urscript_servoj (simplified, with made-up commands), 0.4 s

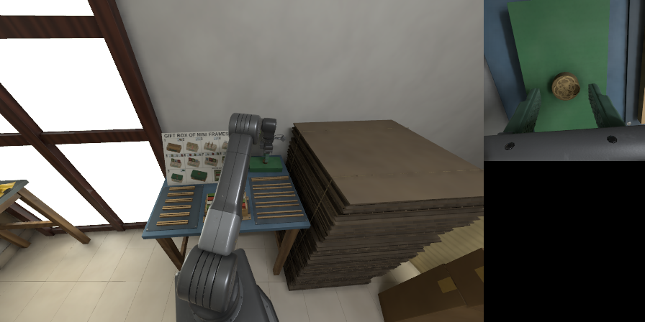R joints 34 68 37 0 75 76, 620 -451 896, 0 1 -100, -94 33 0, 56. Torso joints 478. Base. Camera -87 -32 1530, 73 -26 -63, -34 -94 0
servoj([0.5882, 1.1891, 0.6480, 0.0038, 1.3050, 1.3184])
rq_move(126)
set_torso([0.478])
set_base([0.000, 0.000, 0.0000])

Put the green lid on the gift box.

servoj([0.5885, 1.1864, 0.6590, 0.0035, 1.2929, 1.3181])
rq_move(124)
